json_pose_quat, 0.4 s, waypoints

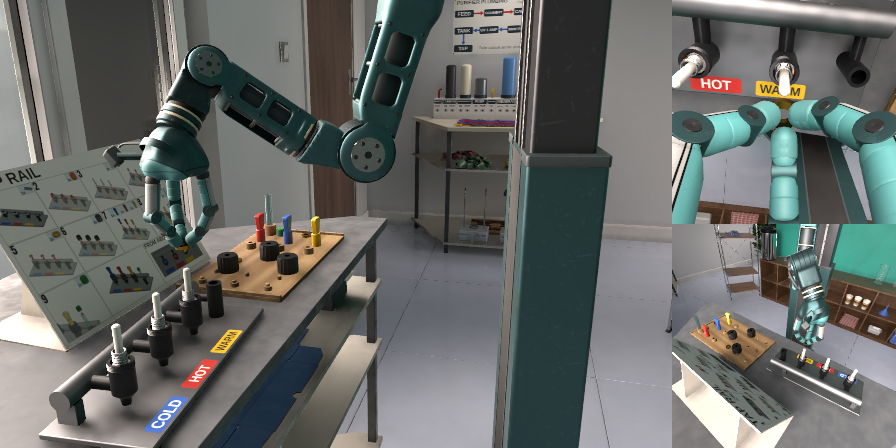R 422 166 180, 0 0 -100, -44 -90 0, 8, tips 0 -12 151, 11 6 151, -11 6 151. Base. Camera 43 930 439, 18 -94 -29, -98 -18 -3
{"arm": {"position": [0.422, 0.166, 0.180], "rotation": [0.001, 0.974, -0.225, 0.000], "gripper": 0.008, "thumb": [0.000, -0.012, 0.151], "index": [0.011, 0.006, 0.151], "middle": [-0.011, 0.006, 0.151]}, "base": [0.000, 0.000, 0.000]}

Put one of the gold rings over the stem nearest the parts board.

{"arm": {"position": [0.422, 0.165, 0.159], "rotation": [0.001, 0.974, -0.225, 0.001], "gripper": 0.001, "thumb": [0.000, -0.004, 0.147], "index": [0.001, 0.000, 0.145], "middle": [-0.001, 0.000, 0.145]}}
